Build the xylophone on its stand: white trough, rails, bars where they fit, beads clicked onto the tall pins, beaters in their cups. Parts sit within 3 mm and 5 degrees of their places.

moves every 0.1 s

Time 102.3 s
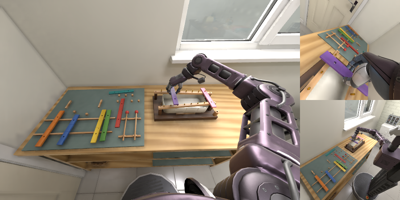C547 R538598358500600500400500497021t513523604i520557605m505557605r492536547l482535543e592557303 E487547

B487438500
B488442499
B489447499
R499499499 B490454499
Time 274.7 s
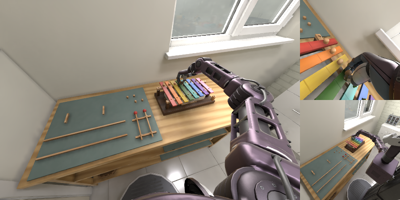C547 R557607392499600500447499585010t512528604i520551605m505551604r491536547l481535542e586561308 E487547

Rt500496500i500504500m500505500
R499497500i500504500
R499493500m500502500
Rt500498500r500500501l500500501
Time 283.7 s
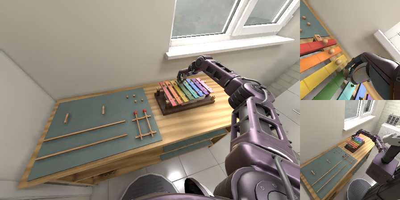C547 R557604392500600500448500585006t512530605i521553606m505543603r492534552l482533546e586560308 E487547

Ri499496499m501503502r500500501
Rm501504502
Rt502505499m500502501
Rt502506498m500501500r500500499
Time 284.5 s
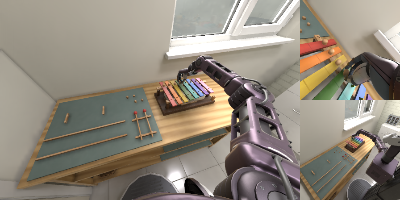C547 R557604392500600500448500585008t512528604i521555606m505544602r492534552l482533547e586560308 E487547

Rt500495500i500505499m500506500
Rt500497500i500503500
Rm501504501
Ri499499500m501504501r500500501l500500501
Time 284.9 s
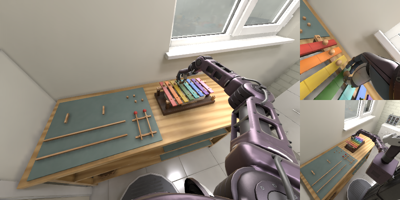C547 R557604392500600500448500585017t512525604i521559606m505550603r492534553l482533548e586560308 E487547

Ri499498499m500504501
Rm500503501r500500501
Ri500499500r500500501
Rt501500500i500499500m500501501r500500502l501500501
Ri500498500m500501501
hold
Ri499499500l500499501
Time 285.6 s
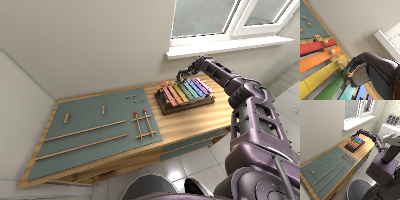C547 R557605392500600500448500585017t513524604i520555606m505554605r492534555l482533550e586560308 E487547

hold
hold
R499495499t500499500m500501500
R499491499
R499490499
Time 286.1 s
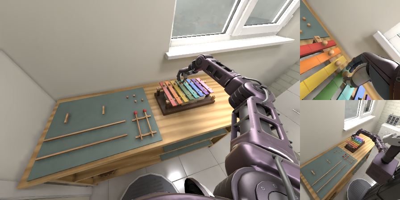C547 R557603392500600500448500585019t512524604i520555606m505555605r492534555l482532550e586560308 E487547

R499492499
R499495499
R499497499
hold
hold
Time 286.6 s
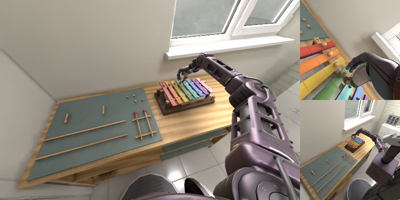C547 R557601392500600500448500585019t512524604i520555606m505555605r492534555l482532550e586559308 E487547

Rt500504500i500494500m500495500
hold
R499498498t500504500i500494500m500495500
R499499498t500504500i500496499m500495500
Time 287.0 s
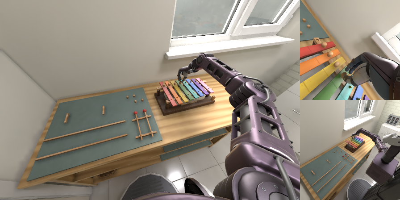C547 R557601392500600500448500585009t513528604i520549606m505550605r492534555l482532550e586559308 E487547

R499501499t500504500i500497500
R499504499t500504500
R499507499t501508497i499495498m500496498r500500499l500500499
R499508499t500501500i500500499m500499500r500500501l500501500
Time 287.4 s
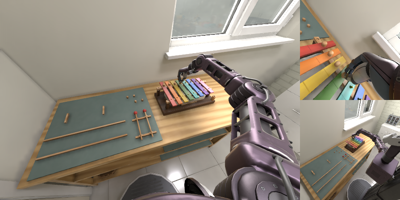C547 R557603392500600501448500585000t513533603i519545605m505546605r492534555l482533550e586560308 E487547

R499509498i500501500m500500501r500500501
R500510498499500500500t500502499i500499500m500498499r499500500
Rt500504499i500497500r500500498l501500499
R499509498l501500498
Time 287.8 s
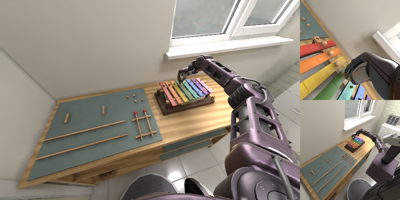C547 R557603393500600501448499585000t513533603i520545605m505547604r491534555l482533549e586560309 E487547

Rr500500498
Rr500501498l500500498
hold
R499506498t500502499i499499499m500498499r500500499
R499501498t500497500i500504500m500502500r500500501l500500501
R499497498t500491501i501509500m500507501r500500502l500499502
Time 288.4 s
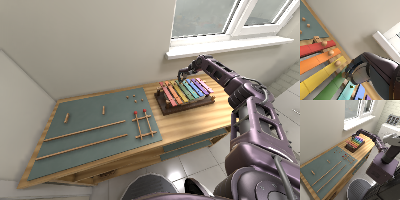C547 R557603392500600500448500585002t513533603i520547605m505549604r492534553l482533548e586560308 E487547

R499495498t500489502i501510501m500508501
R499495499t500490501i500508500r500500502l500500501
Rt500495500l500500501
R499501499
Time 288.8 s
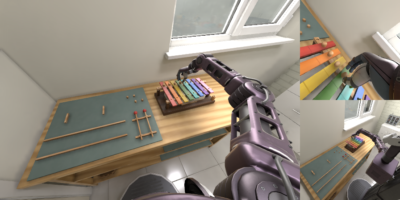C547 R557602392500600500448500585021t513522604i520556605m505556605r492534555l482533550e586560308 E487547

R499505499
R499507499
R499507499
R499505498
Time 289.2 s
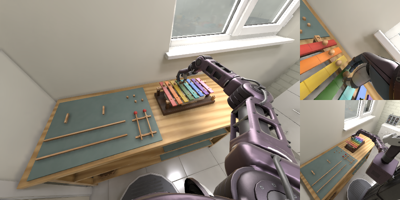C547 R557605392500600500448500585021t513522604i520556605m505556605r492534555l482533550e586561308 E487547

hold
hold
hold
R500499499t500504501i500496501m500495500
R500499500
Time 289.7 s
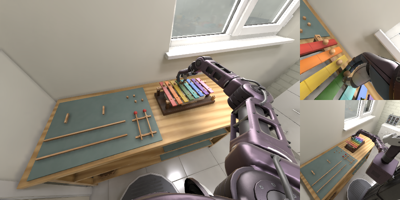C547 R557605392500600500448500585018t513524605i520555606m505554606r492534555l482533550e586561308 E487547

Rt500505500i500495500
Rt500504499m500497499
Rt500502500m500499500
hold
Rt500502500
hold
R499496499t500503499
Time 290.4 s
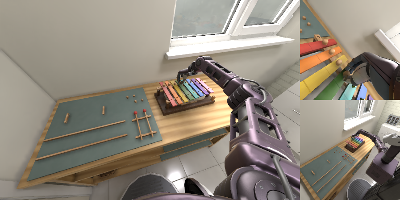C547 R557605392500600500448500585012t513526605i520552606m505551606r492534555l482533550e585561308 E487547

R499494499
hold
hold
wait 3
R500501499t499493500i500508500m500508500
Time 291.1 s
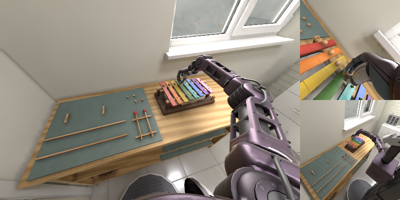C547 R557604392500600500448500585010t513528604i520551605m505551606r492534555l482533550e586560308 E487547

R500503499t499492500
Rt500491500i500506500
R499499499t500496500
R499492498
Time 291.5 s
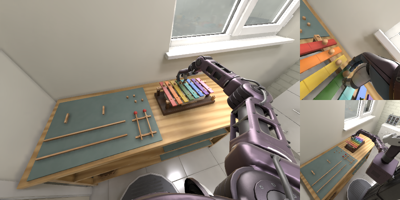C547 R557605392500600500448500585026t512519604i520558605m505558606r492534555l482533550e585561308 E487547

R497486498
R490481496500499500500e501489501
R479481494500498500500
R464485490500496500500
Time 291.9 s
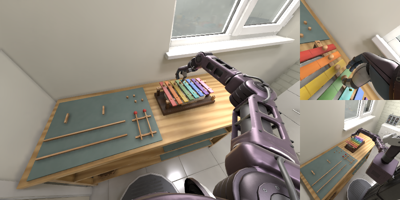C547 R553599391500600500447500585027t512519604i520558605m505558606r492534555l482533550e586557309 E487547

R452492487500495500500
R446499486500494500500
R445503486500494500500
R445507485500494500500
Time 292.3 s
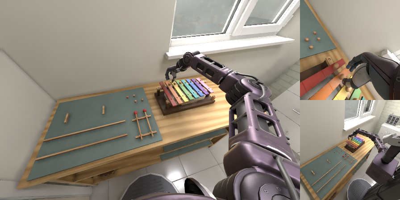C547 R534597386500600500441500581027t512519604i520558605m505558606r492534555l482533550e582557311 E487547

R444510485500493500500e482504509
R445513485500493500500e480502510
R447515486500494500500
R448518486500494501500
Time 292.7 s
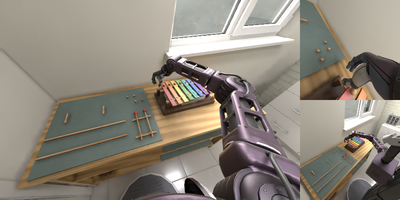C547 R513602381501600500434500575027t512519604i520558605m505558606r492534555l482533550e574559315 E487547

R450521487500494501500
R455525488501495500500
R461527489500496500500
R471526492500497500500
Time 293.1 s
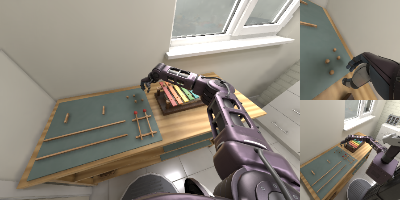C547 R495612376500600500429500570027t512519604i520558605m505559606r492534555l482533550e564564318 E487547

R481524494500498500500
R491518497
R496513497
R499505499
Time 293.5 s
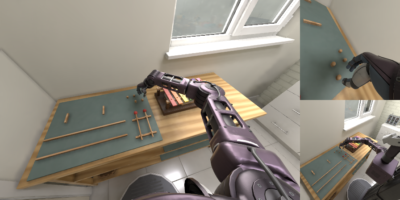C547 R490620375500600500428500569027t512519604i520558605m505559606r492534555l482533550e560568319 E487547

hold
hold
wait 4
R499507499
R499515499
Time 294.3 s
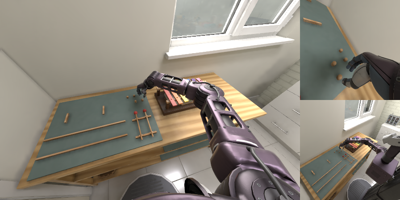C547 R490622375500600500428500569027t512519604i520558605m505559606r492534555l482533550e559569319 E487547

R499522498
R499522498
R499519498
R499513499e497505499
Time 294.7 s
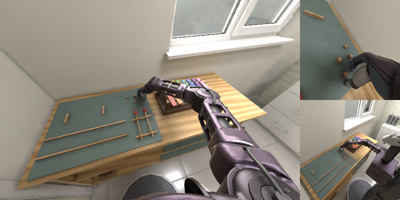C547 R490630375500600500428500569027t512519604i520558605m505559606r492534555l482533550e558573318 E487547

Re499500500
hold
hold
hold
R500500499t500506500i500495500m500494500
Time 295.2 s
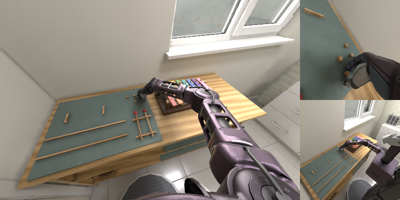C547 R490631375500600500428500569026t512519604i520558605m505558606r492534555l482533550e558573318 E487547

R500501499
Rt500506500i500494500m500494500
Rt500505500i500496500
R499499499t501504499i500497499m500497499
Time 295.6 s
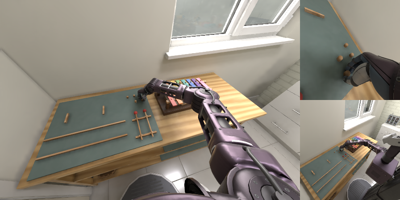C547 R490631375500600500428500569013t512526605i520552606m505552606r492534555l482533550e558574318 E487547

Rt500502500i500499500m500499500
Rt501504499i499497499m500497499
R499498499t501507498i499496499m500496498r500500497l501500498
R499492499
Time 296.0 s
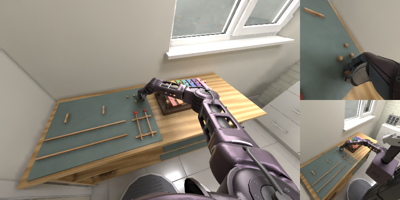C547 R490631375500600500428500569010t513528604i520551605m505550605r492534554l482533549e558574318 E487547

R500483499i500496499
R505471501501501500500t500506498m500497499r500500498l501500498
R512462502501503500500r500500498
R523456505500507500500r500500498l500500498
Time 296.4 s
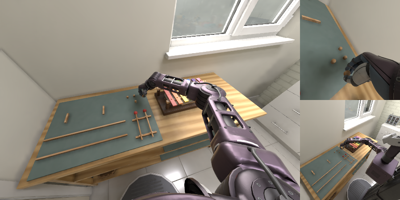C547 R493620376500600501429499571010t512528604i520550605m506550605r492534551l483533547e561569318 E487547

R533455507500510500500
R542457510500512500500r500500498l500501498e529475494
R546461511500513500500
R549465512499515500500
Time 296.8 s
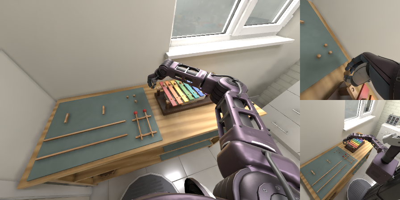C547 R510604380500600501442499582010t512528604i520550605m506550605r492534549l482533545e572560316 E487547

R551469511499515500500
R553472512500516500500r500501499l500501499
R554475512500516499500
R555478513500516499500
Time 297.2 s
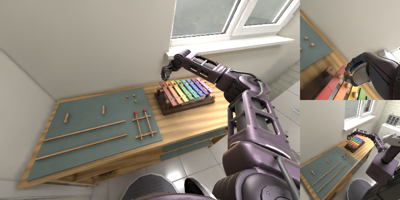C547 R531593385500600500461500592010t512528604i520550605m506550605r492535549l482534544e581555312 E487547

R555481513500516500500e517489490
R557486513500517500500
R557492513500517499500
R555502512500517499500
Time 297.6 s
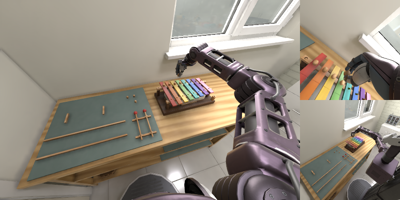C547 R553589391500600500483500599010t512528604i520550605m506550605r492535548l482534544e587552308 E487547

R549511511501515499500
R536519508501511500500
R522523505500507500500
R509520502
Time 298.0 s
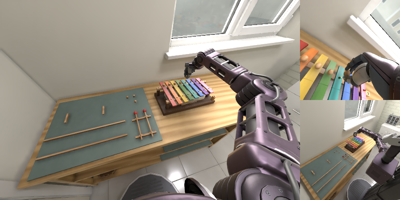C547 R566597394500600500497500600010t512528604i520550605m506550605r492535548l482534544e589555307 E487547

R503515500
R500507499501500499500
hold
hold
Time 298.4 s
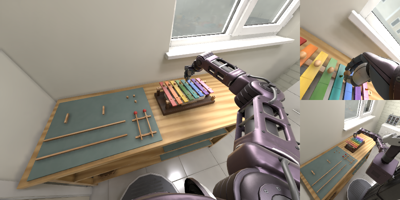C547 R567599394500600501497499600010t512528604i520550605m506550605r492535548l482534544e589557307 E487547

hold
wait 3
R498503498
R498508498
R498511498499500500500
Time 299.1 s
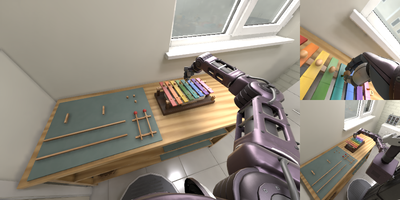C547 R566602394500600500497500600010t512528604i520550605m506550605r492535548l482534544e589558306 E487547

R499510499
R499507499
R499505499
R499503498
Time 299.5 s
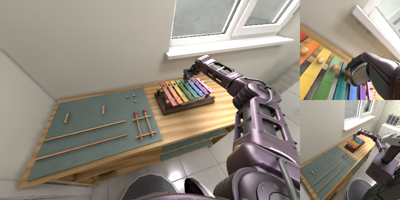C547 R566605394500600500497500600010t512528604i520550605m506550605r492535548l482534544e588559307 E487547

hold
Rt502506499i499496499r499501500
hold
hold
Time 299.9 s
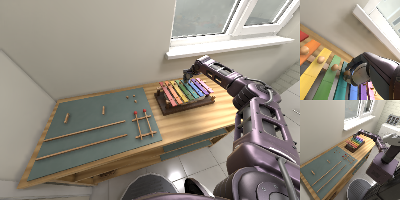C547 R566605394500600500497500600010t513528604i520550605m506550605r491536548l482534544e588559307 E487547

Rt501503499i500498499m500498499
Rt499500500i501500500m500501500r501499500
Rt499498500i500502500m500503500
Rt500497500i500503500m500503500
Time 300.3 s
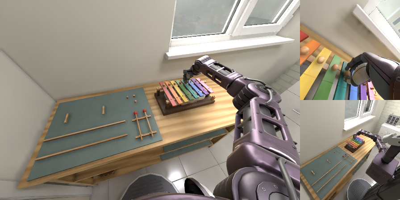C547 R566605394500600500497500600013t512526604i521551605m506552605r492535549l482534544e588559307 E487547

hold
Rt500499500i500503500m500502500r500500501l500500501
Rr500499502l500500502
Ri499501500m500502500r500499505l500499502
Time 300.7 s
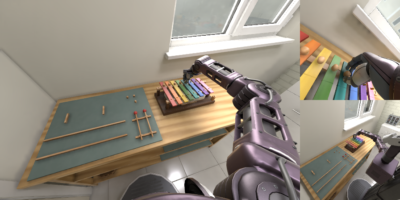C547 R566605394500600500497500600017t512524604i521555605m506554605r492534550l482534545e588559307 E487547

Rt500499500l501498503
Rl500498503
R499497498r499500502
R499492498
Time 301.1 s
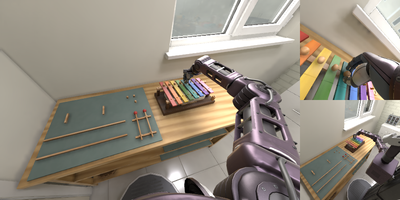C547 R566605394500600500497500600019t512524604i520555605m506555605r492534554l482532548e588559306 E487547

R500489499r500500502l500500501
R500489499r500500501l501500501e501492500
R499492499
Rl500500501
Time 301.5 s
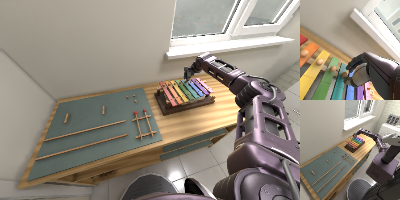C547 R566601394500600500497500600019t512524604i520555605m506555605r492534555l482532549e589557307 E487547

hold
hold
Rt501505500i500496500m500496500l500501501
hold
Ri500495500m500496500
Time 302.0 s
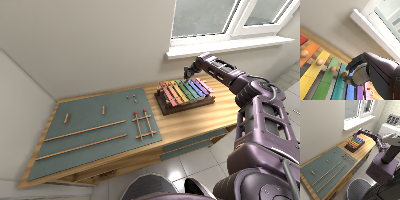C547 R566601394500600500497500600013t513527604i520552605m506552605r492534555l482533550e589557307 E487547

Rt500504500i500495500m500496500
Rt500504500m500496500
Rt500505498i500498499m500498499l501500499
Rt502518493i498492496m499492496r500500498l501500498
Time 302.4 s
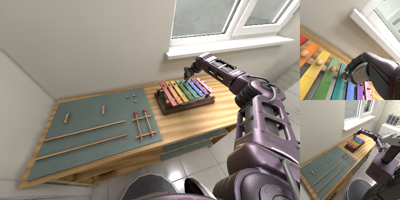C547 R566601394500600500497500600003t513532604i520547605m506548605r492534555l482533550e589557307 E487547

Rt500506498i499497499m499497499r500501500l500500499
Rt502514494i499492497m499493497r500501498l500500499
Rt501505498i500496499m500498499r500500498l501500498
Rt500496501i500500501m501502501r500500498
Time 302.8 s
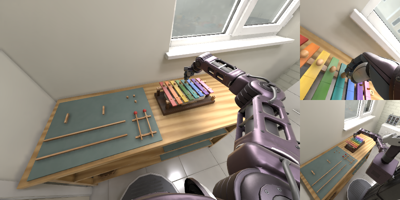C547 R566601394500600500497500600000t513539602i520545604m505544603r492534553l482533548e589557307 E487547

Rr500500498l501500498
Rt500493503i500502501m500504502r500500503l500500503
R500501499t500502500i500499499m500499500r500500502l500500502
R500504499t501513495i499494497m499494497r500501500l499500500
